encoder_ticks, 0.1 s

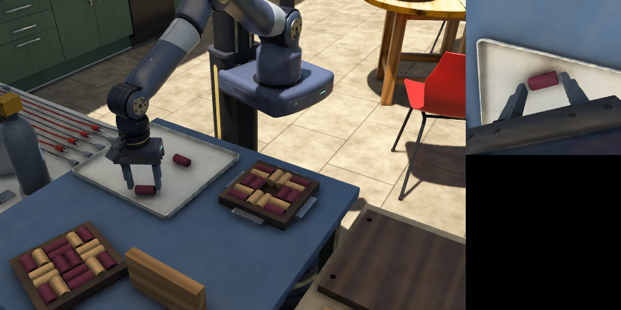R joints 76 66 50 1 65 -32, 204 -591 35, 1 1 -100, -70 -71 -1, 58. Torso joints 540. Base. Camera 1019 -954 692, -65 51 -56, 63 77 -3
2918,2794,2619,2054,2783,1681,58,540,0,0,2048

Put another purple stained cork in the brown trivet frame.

2916,2793,2624,2051,2775,1684,43,540,0,0,2048
